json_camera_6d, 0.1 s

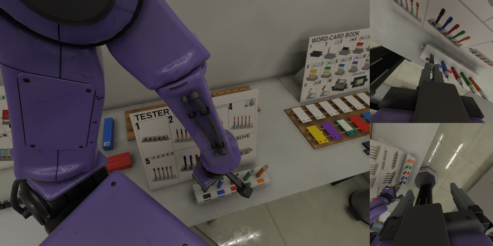R 346 82 254, 0 59 81, 81 48 -34, 94. L 71 180 537, 0 59 81, 81 -47 35, 11. Base. Head 36 54. Camera 671, 0 -59 -81
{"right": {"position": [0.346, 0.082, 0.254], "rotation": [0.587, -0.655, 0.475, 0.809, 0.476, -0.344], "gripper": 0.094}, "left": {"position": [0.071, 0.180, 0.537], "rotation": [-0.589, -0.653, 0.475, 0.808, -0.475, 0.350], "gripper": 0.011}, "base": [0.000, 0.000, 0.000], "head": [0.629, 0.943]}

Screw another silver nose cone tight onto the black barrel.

{"right": {"position": [0.346, 0.082, 0.255], "rotation": [0.587, -0.655, 0.475, 0.809, 0.476, -0.345], "gripper": 0.094}, "left": {"position": [0.071, 0.180, 0.537], "rotation": [-0.046, -0.808, 0.588, 0.999, -0.035, 0.030], "gripper": 0.000}, "base": [0.000, 0.000, 0.000], "head": [0.626, 0.941]}
